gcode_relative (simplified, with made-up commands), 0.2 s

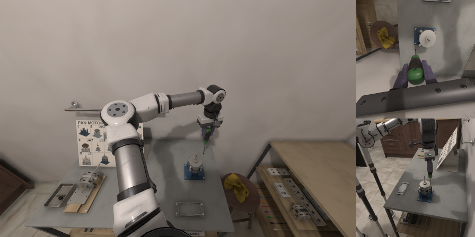R 663 -273 280, 0 0 -100, -3 100 0, 31. Base. Camera 255 -20 707, 79 -19 -58, -23 -97 0

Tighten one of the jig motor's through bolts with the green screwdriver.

G91 G1 X-3.5 Y9.8 Z3.4 A0.0 B0.0 C24.9 S21.8
